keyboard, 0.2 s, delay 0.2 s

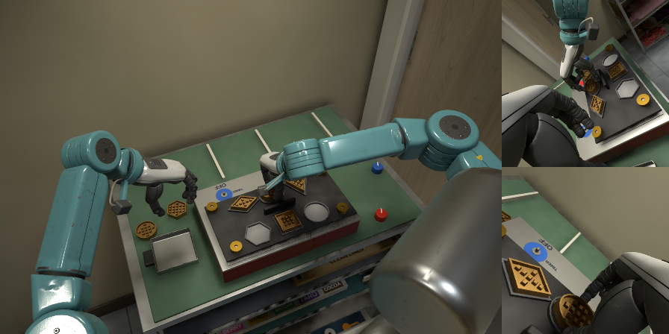R 26 738 614, -1 100 0, -37 -1 93, 22, tips 15 20 124, 15 70 125, 6 44 63. L -176 638 498, -1 100 0, -80 0 -60, 46, tips 15 -16 125, 24 -77 126, 6 -77 126. Base. Camera 1683, -2 73 68, 100 3 0

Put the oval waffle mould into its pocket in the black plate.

R> x15 L> z3 thumb 0 6 1 index -2 -7 1 middle -1 10 -5
